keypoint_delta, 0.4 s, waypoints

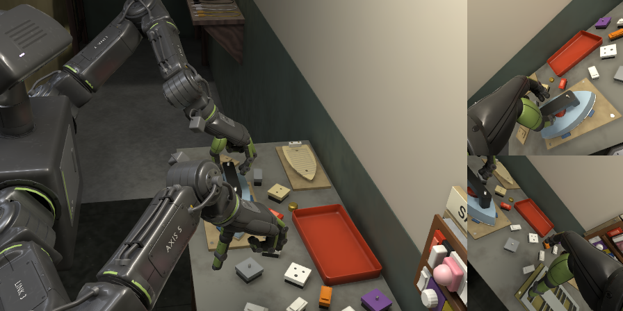R 40 627 645, 1 100 -1, 87 0 49, 96, tips 15 -12 123, 23 106 124, 6 106 125, -10 40 66, -21 39 60. L 12 651 936, -1 100 0, -99 -1 -17, 36, tips 15 -21 124, 23 -72 125, 6 -72 125, -10 -40 66, -22 -39 59. Base. Camera 782, 1 55 84, 100 -3 0

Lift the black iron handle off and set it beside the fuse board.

R500500500t500500500i500500500m500500500r500500500l500500500 L502526501492499497508499499t500504500i500495500m500495500r500500500l500500500 B500500500
